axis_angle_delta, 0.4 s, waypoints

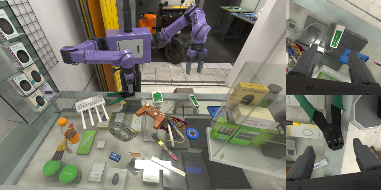R 434 -49 1069, 0 1 -100, -100 -4 0, 75. L 530 321 1204, 18 1 -98, -4 100 0, 60. Base. Camera 1117 -86 1608, -73 13 -67, 19 98 -1

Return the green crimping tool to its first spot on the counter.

right position: -0.2 -0.8 -0.2; rotation: -0.10 -0.02 0.99 5.1
left position: 0.0 0.0 0.0
base: 0.0 0.0 0.0
